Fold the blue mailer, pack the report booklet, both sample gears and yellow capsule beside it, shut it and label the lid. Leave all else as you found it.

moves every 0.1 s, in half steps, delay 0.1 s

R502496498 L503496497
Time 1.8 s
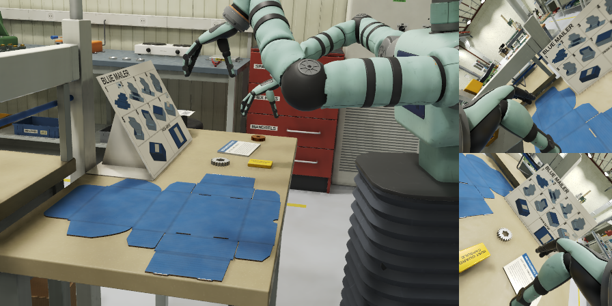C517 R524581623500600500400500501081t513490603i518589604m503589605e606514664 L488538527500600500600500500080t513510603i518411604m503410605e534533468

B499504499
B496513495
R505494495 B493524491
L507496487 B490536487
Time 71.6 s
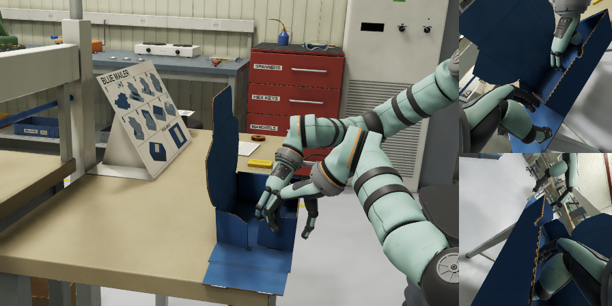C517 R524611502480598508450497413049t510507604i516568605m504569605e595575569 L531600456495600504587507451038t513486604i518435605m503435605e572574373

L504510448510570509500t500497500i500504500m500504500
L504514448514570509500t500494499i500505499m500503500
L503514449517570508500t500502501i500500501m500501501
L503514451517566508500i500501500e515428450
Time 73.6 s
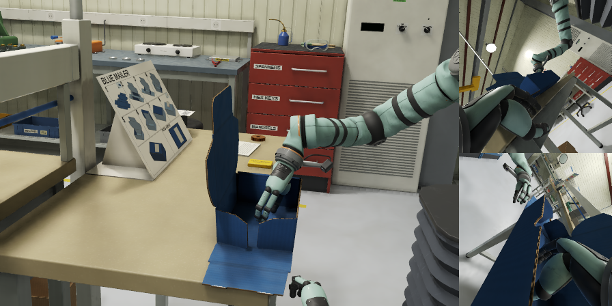C517 R524611502480598508450497413049t510507604i516568605m504569605e595575569 L534628442478560577516580443025t513480604i518441605m503441605e609595377

L473506547502492500500e490522551
L480484534
L491458514500500500500
L493440505500508500500m500499501
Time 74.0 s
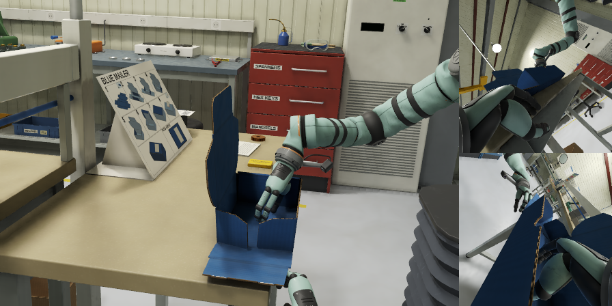C517 R524611502480598508450497413049t510507604i516568605m504569605e595575569 L530624449475558577517581444025t513480604i518441605m503442605e608598382

L491436502500516500500
L486436509500524500500
L480440518498532500500t500501500m500497500
L478440524495530503500t500506500i500494500m500491500
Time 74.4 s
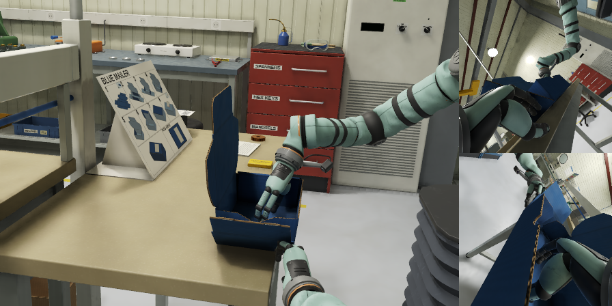C517 R524611502479598508450497413049t510507604i516568605m504569605e595575569 L527611451489559580507581441025t512480604i518441605m503442605e598593377

L480438526494520507500t500503500i500497500m500493500
L481436520492514508500t500506500i500495500m500491500
L480432508490510506500t500504500i500495500m500490500
L479432510492508506500t500506500i500494500m500490499
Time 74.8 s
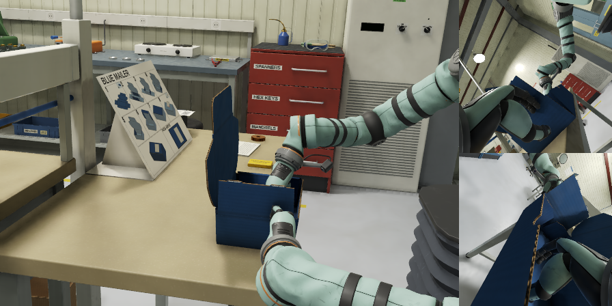C517 R524611502480598508450497413049t510507604i516568605m504569605e595575569 L523597454495564577496577436038t512485604i518436605m503434605e586586375

L476436523494506507500t500510500i500490500m500486499
L474458541492502508500t500510500i500491500m500486499e455476510
L473486557491498512500i500493500m500488499
L474508562488492516500i500496500
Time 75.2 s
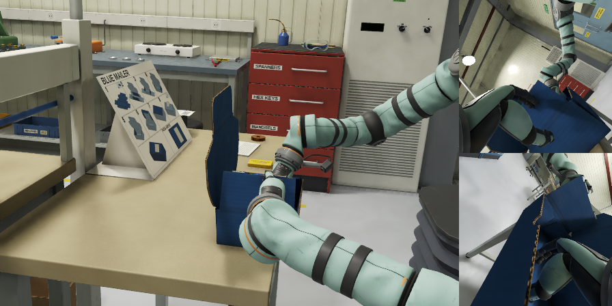C517 R524611502480598508450497413049t510507604i516568605m504569605e595575569 L518588462492568573489572432060t512495604i518426605m503419604e577582378

L478518559485488519500m500501500
L482524551481486520500m500507501
L482528541480486518500
L488520526485490513500m500506501
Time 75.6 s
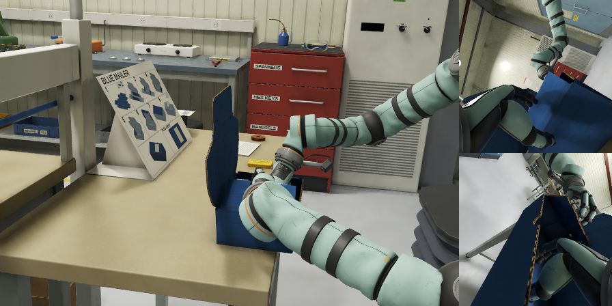C517 R524611502480598508450497413049t510507604i516568605m504569605e595575569 L513594472476574563486561422061t512497604i518423605m503422605e574583383

L493508511492494506500
hold
Lt501499500i499501501
Lt501498500i499502501
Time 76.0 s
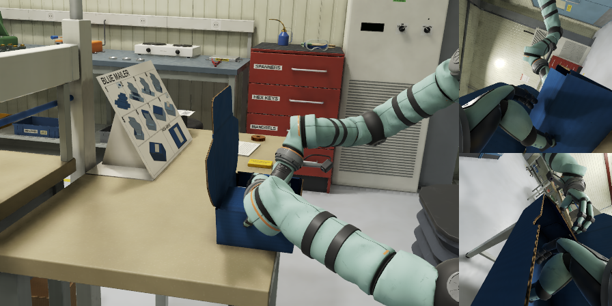C517 R524611502480598508450497413049t510507604i516568605m504569605e595575569 L512595474472575559486558420061t512498604i518423605m503425605e574583384

L499508506482498508500t500499500i500506500m500505500
L501522515456492523500i500505500
L501530515445492524500i500510500m500510500
L499534504447496519500i500512500m500511500
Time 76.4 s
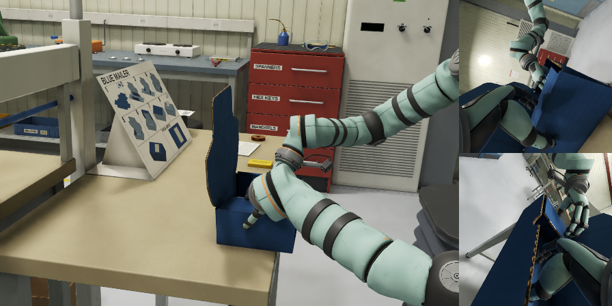C517 R524611502480598508450497413049t510507604i516568605m504569605e595575569 L512599475460584537483533407056t512498604i517428605m503430605e569577382

L497534495456498513500i500499500m500512500
L496528491465500508500t500498500i501500500
L498522491469500509500t501491501i500502500m500499500
L498518491471500512500
